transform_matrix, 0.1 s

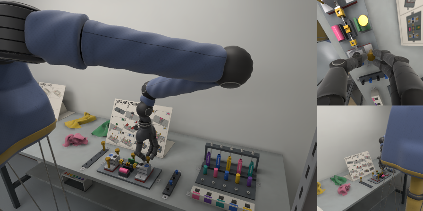R 489 -345 900, 0 0 -100, 92 -38 0, 13, tips 0 -19 176, 15 16 178, -15 18 178. Base. Camera -276 -783 1543, 83 40 -38, 42 -91 -3
matrix: 0.384 0.923 0.002 0.489 0.923 -0.384 0.003 -0.345 0.004 0.000 -1.000 0.900; gripper: 0.013; thumb: 0.000 -0.019 0.176; index: 0.015 0.016 0.178; middle: -0.015 0.018 0.178
base: 0.000 0.000 0.000

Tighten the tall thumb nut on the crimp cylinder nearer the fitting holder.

matrix: 0.281 0.960 0.000 0.489 0.960 -0.281 0.005 -0.347 0.005 -0.001 -1.000 0.901; gripper: 0.000; thumb: 0.000 -0.018 0.176; index: 0.015 0.016 0.177; middle: -0.015 0.017 0.177
